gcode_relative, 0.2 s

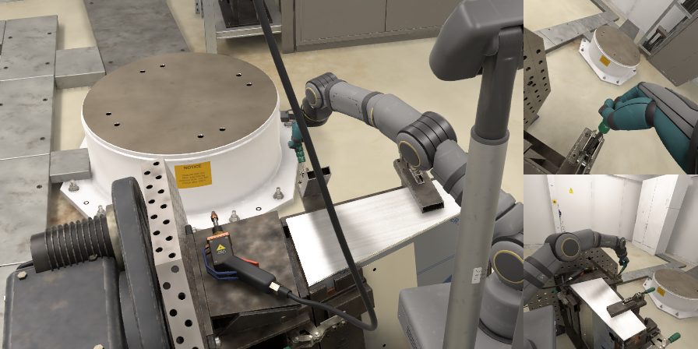R 602 300 930, -18 16 -97, 98 1 -18, 0, tips 29 55 86, 17 35 53, 4 33 52. Camera -1010 616 2075, 80 -11 -59, -16 -99 -3

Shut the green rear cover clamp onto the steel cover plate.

G91 G1 X15.7 Y-4.0 Z-11.8 A-5.2 B-6.0 C1.1 S0.0
